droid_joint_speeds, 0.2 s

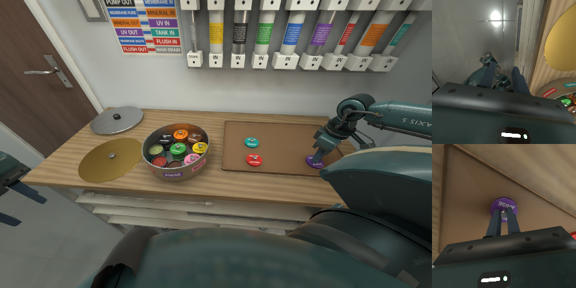R joints 73 112 -86 117 -90 76 -5, 246 -516 847, 0 0 -100, -17 99 0, 14. L joints 130 60 -125 120 -73 82 -82, 383 265 949, -1 0 -100, 71 -70 0, 36. Torso joints 321. Base. Head -26 44. Camera 103 -36 1252, 64 -31 -70, -44 -90 0

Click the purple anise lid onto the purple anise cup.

[0.29, 0.05, 0.08, 0.03, 0.07, 0.36, 0.02, 0.93, -0.01, 0.00, -0.01, 0.00, -0.01, -0.01, 0.00, 0.68, 0.005, 0.000, 0.000, 0.00, 0.00, 0.00]
